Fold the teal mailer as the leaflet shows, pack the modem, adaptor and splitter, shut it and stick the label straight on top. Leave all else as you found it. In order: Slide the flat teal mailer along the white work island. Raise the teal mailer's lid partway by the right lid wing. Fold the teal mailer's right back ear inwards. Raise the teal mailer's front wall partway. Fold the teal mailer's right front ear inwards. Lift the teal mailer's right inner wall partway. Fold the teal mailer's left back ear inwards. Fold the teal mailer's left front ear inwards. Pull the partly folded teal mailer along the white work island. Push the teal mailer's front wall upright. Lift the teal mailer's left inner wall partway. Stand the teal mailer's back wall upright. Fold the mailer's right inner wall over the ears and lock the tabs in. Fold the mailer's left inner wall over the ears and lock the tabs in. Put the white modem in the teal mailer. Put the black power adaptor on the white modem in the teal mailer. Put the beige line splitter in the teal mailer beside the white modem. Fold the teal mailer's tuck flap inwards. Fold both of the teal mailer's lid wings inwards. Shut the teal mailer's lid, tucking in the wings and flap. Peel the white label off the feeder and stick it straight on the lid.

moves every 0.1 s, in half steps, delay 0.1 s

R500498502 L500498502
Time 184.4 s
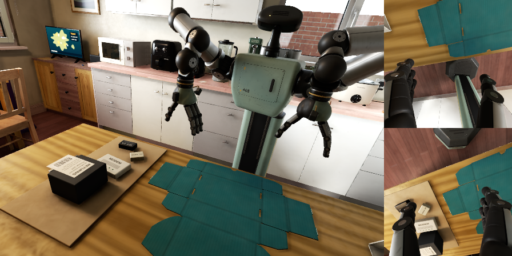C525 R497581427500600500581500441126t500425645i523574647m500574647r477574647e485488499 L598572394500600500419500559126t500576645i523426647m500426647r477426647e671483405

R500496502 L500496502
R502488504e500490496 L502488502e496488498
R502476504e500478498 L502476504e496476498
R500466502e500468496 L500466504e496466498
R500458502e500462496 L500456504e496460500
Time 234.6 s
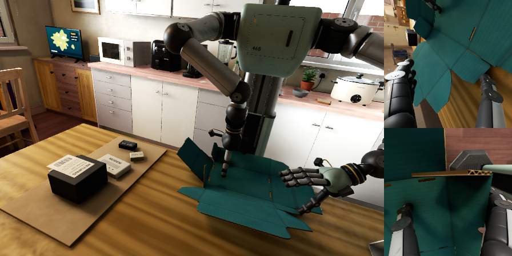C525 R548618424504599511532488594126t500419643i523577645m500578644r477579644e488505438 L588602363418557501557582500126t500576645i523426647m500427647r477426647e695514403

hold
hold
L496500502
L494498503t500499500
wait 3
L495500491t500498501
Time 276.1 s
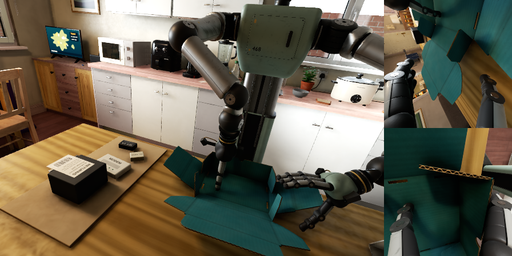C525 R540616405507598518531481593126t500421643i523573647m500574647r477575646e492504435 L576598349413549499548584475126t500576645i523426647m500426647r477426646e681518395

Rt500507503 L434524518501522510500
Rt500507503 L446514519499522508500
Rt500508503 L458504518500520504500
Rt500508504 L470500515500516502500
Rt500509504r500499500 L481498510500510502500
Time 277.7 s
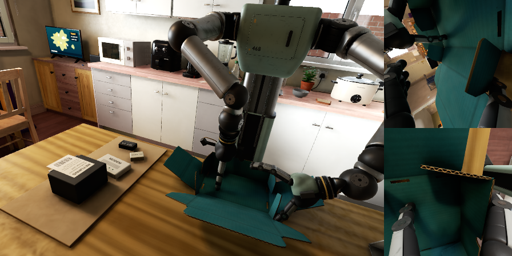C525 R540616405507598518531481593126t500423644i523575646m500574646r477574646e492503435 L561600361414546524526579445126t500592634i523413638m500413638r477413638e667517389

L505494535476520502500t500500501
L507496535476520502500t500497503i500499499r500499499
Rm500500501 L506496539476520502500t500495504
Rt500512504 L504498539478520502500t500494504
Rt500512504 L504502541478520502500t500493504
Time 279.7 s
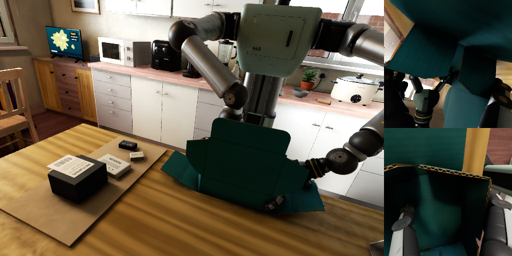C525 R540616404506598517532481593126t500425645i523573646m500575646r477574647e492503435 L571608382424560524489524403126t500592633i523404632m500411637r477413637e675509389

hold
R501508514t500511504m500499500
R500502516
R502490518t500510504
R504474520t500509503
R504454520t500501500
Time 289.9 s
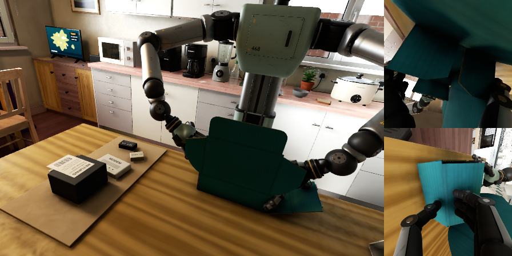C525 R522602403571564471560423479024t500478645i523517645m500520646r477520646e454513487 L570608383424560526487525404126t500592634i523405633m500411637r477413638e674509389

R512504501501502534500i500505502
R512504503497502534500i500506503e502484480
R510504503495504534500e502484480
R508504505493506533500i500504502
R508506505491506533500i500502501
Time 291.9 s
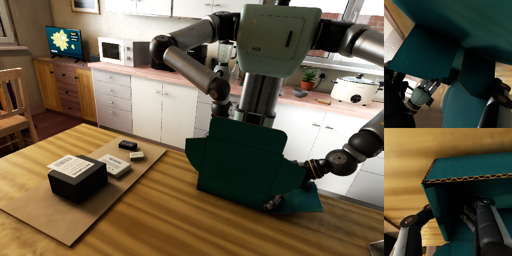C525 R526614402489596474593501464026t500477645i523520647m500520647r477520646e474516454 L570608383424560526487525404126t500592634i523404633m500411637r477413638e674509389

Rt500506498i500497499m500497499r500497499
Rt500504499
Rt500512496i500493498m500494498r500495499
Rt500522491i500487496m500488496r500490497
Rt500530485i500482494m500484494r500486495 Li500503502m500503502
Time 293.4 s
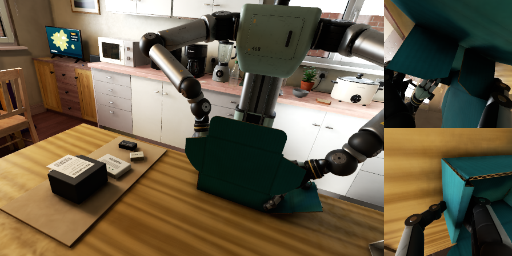C525 R523615404520591463592469475003t500490641i523511645m500511645r477511645e458516476 L570608383424560526487525404126t500592634i523404632m500411637r477413638e674509389

Rt500520490i500485493m500486494r500485494
hold
hold
R502502500505506513500 Lt500496502
R504504500510510525500t500519491i500483492
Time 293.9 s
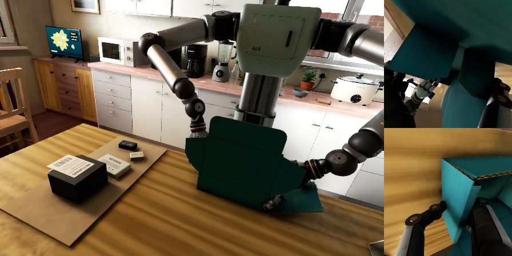C525 R523615404520591463592469475003t500490641i523511645m500511646r477511645e459516476 L570608383424560526487525404126t500592634i523404632m500411637r477413638e674509389

R506508501513510531500
R508514501515510536500
R508518501515512538500
R506522501515512536500t500522487i500488495m500487494r500488495e581512409
R504524500512508523500
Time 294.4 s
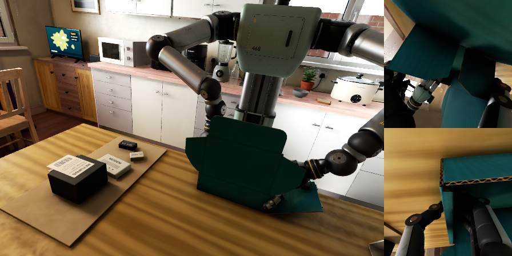C525 R524616403487595473593502464003t500488642i523509644m500509644r477509644e473517455 L570608383424560526486525404126t500591634i523404633m500411637r477413638e673509389

R502522502507504513500
R500522502
hold
hold
L510502497t500498501i500502501m500502501
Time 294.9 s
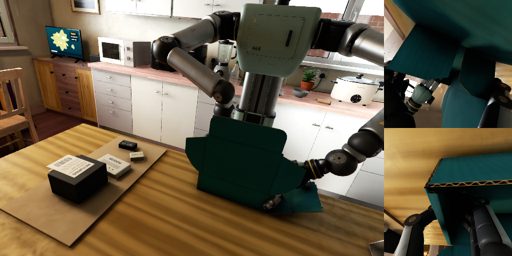C525 R524616403482595475592508463003t500488642i523509643m500509644r477509644e477517451 L570608383424560526486525404126t500591634i523404633m500411637r477413638e673509389

L525494490t500501500i500500501m500500501
R500520504 L538484484t500501500i500499500m500499500e543490516
R500518504 L544472480t500500499e548488519
L544466482t500499500i500501500m500498498r500497498
L538468484t500501499i500502500m500497497r500496497
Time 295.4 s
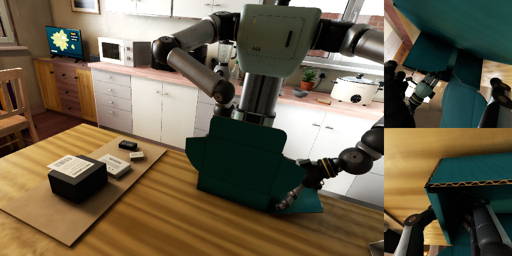C525 R524616403482595475592508463003t500488642i523509643m500509644r477509644e477517451 L580603379424560524487523403126t500591634i523404633m500411637r477412637e683505392

L521482492t500502499i500503501
Lt500502499r500497498
Lt500502499
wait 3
L500500500
hold
hold
L500500500
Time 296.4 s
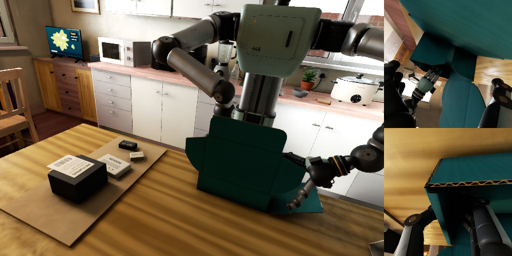C525 R524616403482595475592508463003t500488642i523509643m500509644r477509644e477517451 L583600377424560524487523403126t500594633i523407634m500408635r477408635e685504393

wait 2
L504500500502498498500t500497502i500504503m500503503r500503503
L508500499506494499500t500496504i500506504m500505504r500505504
L515498495510490499500i500505504m500505504
L521498494514486497500t500495504i500504504m500506505r500505504
L523498494516484496500t500492505i500504503m500506504r500505503
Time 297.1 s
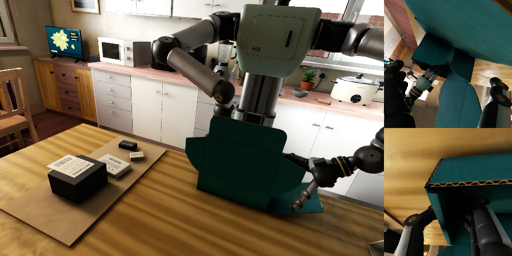C525 R524616403482595475592508463003t500488642i523509643m500509644r477509644e477517451 L586600376423559523494530405126t500590636i523413638m500413639r477413639e688504395

L525498494516482496500t500491506i500506504m500507504r500505504
L525498492518482496500i500507504m500508504r500505503
L527498493518482496500t500494503r500505503
L525498494518484496500t500493503i500505503m500504502r500506503
L525498492518482498500t500495503i500505503m500504502r500505503
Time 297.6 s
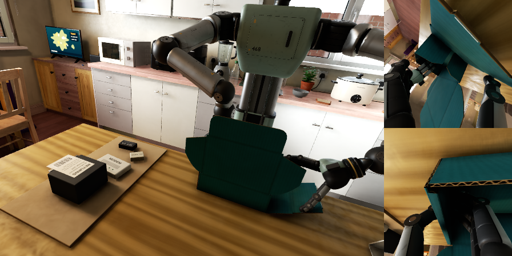C525 R524616403482595475592508463003t500488642i523509643m500509644r477509644e477517451 L594600374422559521511546412126t500580642i523421643m500422644r477421643e694504398

L525498494516482498500t500502499i500505503m500503502r500504503
L527498494516482496500i500505502m500503502r500504502
L527498494518482496500t500503498i500505501m500503501r500506501
R498518504 L527498494518482496500i500505501m500504501r500506501
L525498494518484496500i500505500m500505500r500505500
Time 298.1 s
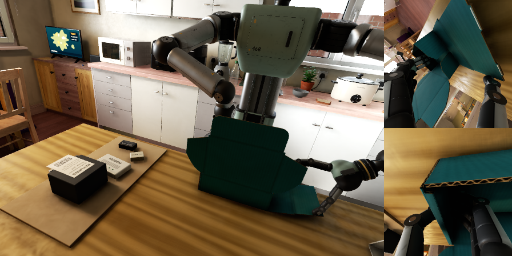C525 R524616403482595475593508463003t500488642i523508643m500509644r477509644e477517451 L601599372420558517527559424126t500582641i523429647m500428647r477429647e699504402

L525498494518484496500i500505500m500505500r500505500
L525498494518482496500i500504500m500504500r500505500
L525496494518482496500i500505500m500504500r500505500
L525496494518482496500i500504500m500504500r500504500
L525498492518482496500i500504500m500504500r500504500
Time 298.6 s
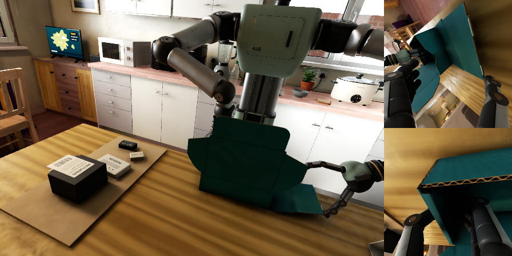C525 R525616403482595475593508463003t500488642i523508643m500509644r477510644e477517451 L608599370420558514540570441126t500582641i523437647m500435647r477437647e703504406

L525498492516482496500i500504500m500504500r500504500
L525496492516482496500i500504500m500504500r500504500
L523496494518482496500i500504500m500504500r500504500e509492509
L523498494518482496500i500504500m500504500r500504500e507492507
L521498494516484498500i500504500m500504500r500504500
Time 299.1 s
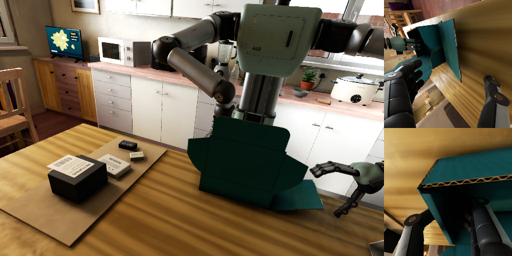C525 R525616403482595475593508463003t500488642i523508643m500509644r477510644e477517451 L616598368420560510552576462123t500582641i523442647m500441647r477443647e706502409

L521500494514486497500i500504500m500504500r500505500
L516502496513488495500i500504500m500504500r500505500
L508506497508490497500i500505500m500504500r500505500
L502510498506494497500i500505500m500504500r500505500
L502512500504496496500i500505500m500504500r500505500
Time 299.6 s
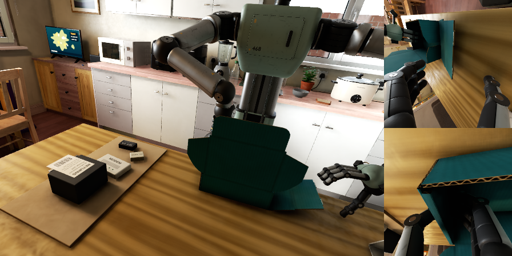C525 R525616403482595475593508463003t500488642i523508643m500509644r477510644e477517451 L619600366421561509557578475117t500582641i523449647m500447647r477450647e707502410

L500512500502496496500i500505500m500504500r500505500
L500512502504496496500i500505500m500504500r500505500
L500510500504496496500i500505500m500505500r500505500
L500510500502496496500i500505500m500505500r500505500
L500512500502496496500i500505500m500505500r500505500
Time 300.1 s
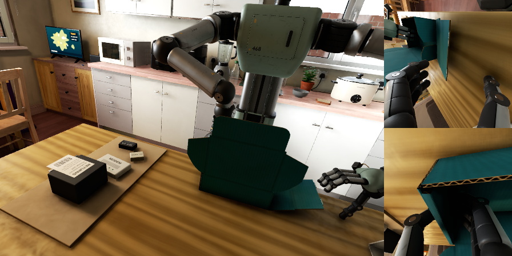C525 R525616403482595475593508463003t500488642i523508643m500509644r477510644e477517451 L620603366423563508561577480111t500582641i523456647m500454647r477457647e706503410

L498512502504496496500i500505500m500505500r500505500
L500512502504496496500i500505500m500505500r500505500
L500516504504496498500i500505500m500505500r500505500
L500520504506494499500i500505500m500505500r500505500
L499524506508494499500i500505500m500505500r500505500
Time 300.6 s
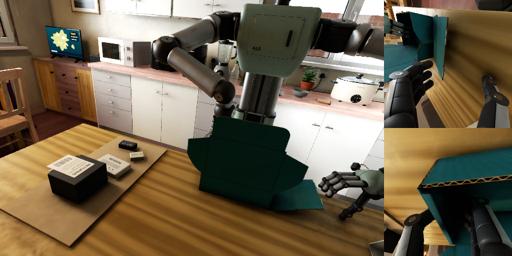C525 R525616403482595475593508463003t500488642i523508643m500509644r477510644e477517451 L621605365425566506565575484099t500578643i523463647m500461647r477464647e706503409

L499526508508496501500i500505500m500505500r500505500
L499530510508496501500i500505500m500505500r500505500
L499534510508494503500i500505500m500505500r500505500
L499536512510494505500i500505500m500505500r500505500
L499540512511496507500i500505500m500505500r500505500
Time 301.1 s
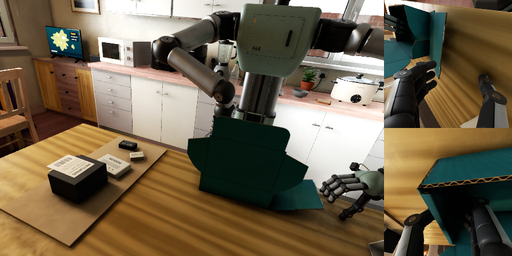C525 R524616403482595475593508463003t500488642i523508643m500509644r477510644e477517451 L621606364429570504569571489086t500572646i523470647m500468647r477471647e705503408

L499542514511496507500i500505500m500505500r500505500
L498544516i500505500m500505500r500505500
L496542518509496511500i500505500m500506500r500505500
L496542518i500505500m500506500r500505500
Li500505500m500506500r500505500
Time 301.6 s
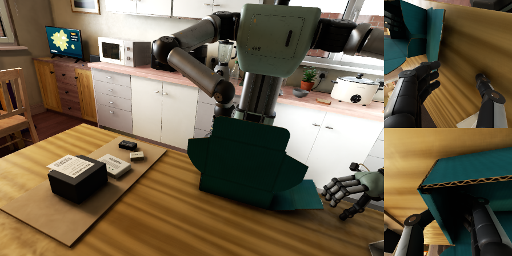C525 R524616403482595475593508463003t500488642i523508643m500509644r477510644e477517451 L622607363431573503572569491074t500567647i523478647m500476647r477479647e705503408

Li500505500m500506500r500505500
Li500505500m500506500r500505500
Li500505500m500506500r500505500
Li500505500m500506500r500505500
Li500505500m500506500r500505500
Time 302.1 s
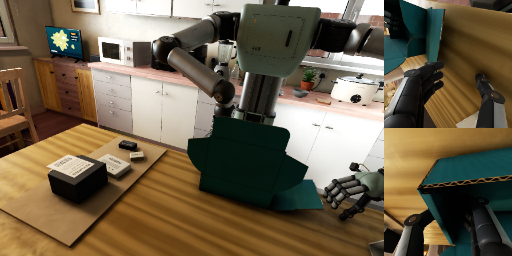C525 R524616403482595475593508463003t500488642i523508643m500509644r477510644e477517451 L622607363431573503572569491064t500567647i523485647m500485647r477486647e705503408

Li500506500m500506500r500505500
Li500506500m500506500r500506500
Li500506500m500506500r500506500
Li500506500m500506500r500505500
Lt500500499i500502499m500502499r500502499
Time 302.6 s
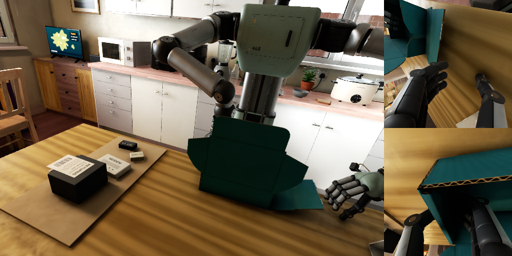C525 R524616403482595475593508463003t500488642i523508643m500509644r477510644e477517451 L622607363431573503572569491056t500567647i523493647m500493647r477494647e705503408

Lt500479500i500506497m500507497r500506497
Lt500466498i500512494m500512494r500512494
Lt500461494i500516492m500516492r500516492
Lt500471493i500513494m500513494
Lt500474491i500507497m500507497r500507497
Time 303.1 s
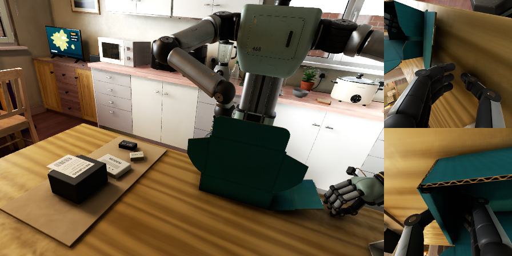C525 R525616403482595475593508463003t500488642i523508643m500509644r477510644e477517451 L621612365428569506569572494000t500526644i523509639m500509640r477509639e704506407

Lt500482493r500502500
Lt500506503i500485508m500487507r500485508
Lt500503503m500488506
Lt500501503
Lt500498501
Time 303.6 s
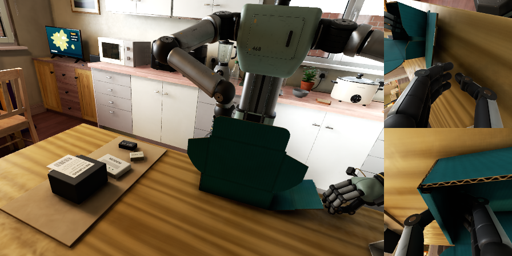C525 R524616403482595475593508463003t500488642i523508643m500509644r477510644e477517451 L621612365427568506568573494008t500523645i523498646m500497646r477498646e704507408

Lt500496501
Lt500493500i500497500m500497500r500496500
L497502508502500504500t500496500i500487500m500488500r500487500
L496506516501500512500t500502500i500485500m500485500r500485500
L496508526500502520500t500504500i500487500m500487500r500487500
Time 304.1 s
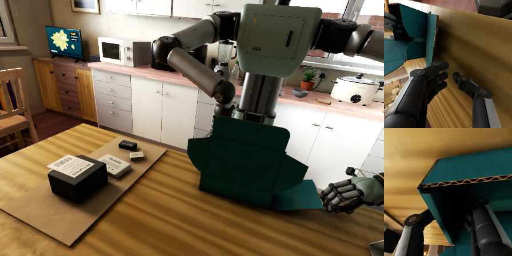C525 R524616403482595475593508463003t500488642i523508643m500509644r477510644e477517451 L621613367424565506564576495013t500518645i523487646m500487646r477487646e704508409

L491508535502502526500t500504500
L481494534502508522500
L470472521501514512500i500498500
L459458510501520506500
L455454510502524500500i500498501e477478470
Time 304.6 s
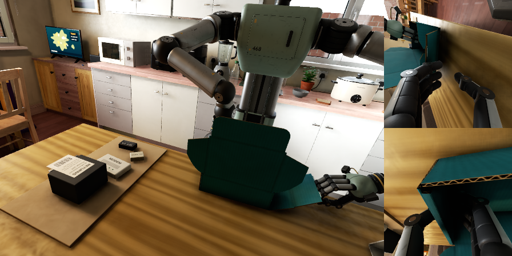C525 R525616403482595475593508463003t500488642i523508643m500509644r477510644e477517451 L615608374416551515551586491024t500522645i523480646m500480646r477480646e704510409

L447458511500522498500
L438472516500514498500
L432484520500508498500
L428490521
L425494523
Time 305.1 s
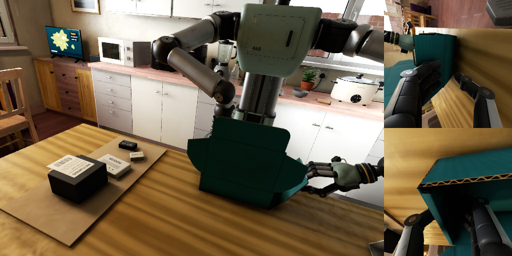C525 R525616403482595475593508463003t500488642i523508643m500509644r477510644e477517451 L598601378419552526550585484025t500522645i523479647m500480646r477480646e697508402

L425494523498498500500i500501500
L432498522e472508481
L442500517498498498500
L454502514497500492500
L469502511494500483500i500498500
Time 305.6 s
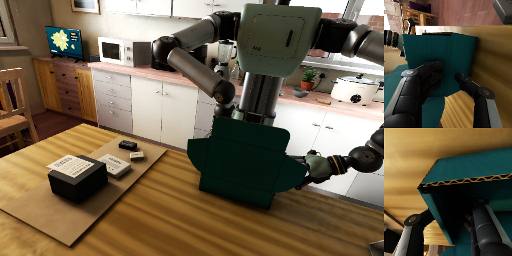C525 R524616403482595475593508463003t500488642i523508643m500509644r477510644e477517451 L583601383420555524552584484024t500522645i523483646m500481646r477480646e691510398

L475502510488500477500r500499501
L483504508485498472500i500494502m500498501
L487504507483498472500i500493503m500499501
L491504507481498472500i500493503
L493504507476498474500
